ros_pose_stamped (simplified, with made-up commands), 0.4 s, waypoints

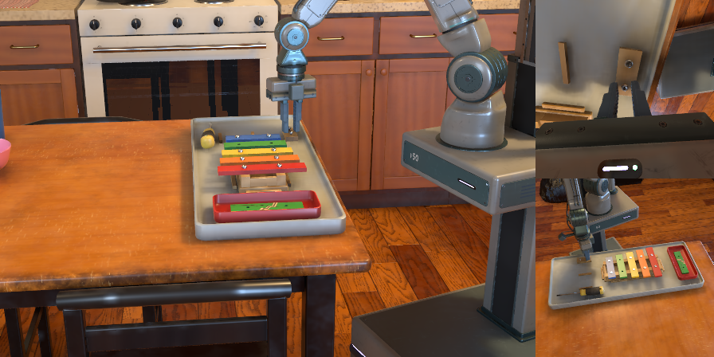R 424 -224 55, 1 0 -100, -99 10 -1, 18. Camera 1244 1421 630, -39 -85 -36, -91 42 -1
pose: {position: {x: 0.4236, y: -0.2242, z: 0.0551}, orientation: {x: -0.670, y: 0.742, z: -0.002, w: 0.003}}
gripper: {position: 0.0179}

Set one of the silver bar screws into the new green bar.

pose: {position: {x: 0.4240, y: -0.2238, z: 0.0509}, orientation: {x: -0.670, y: 0.742, z: -0.002, w: 0.003}}
gripper: {position: 0.0031}
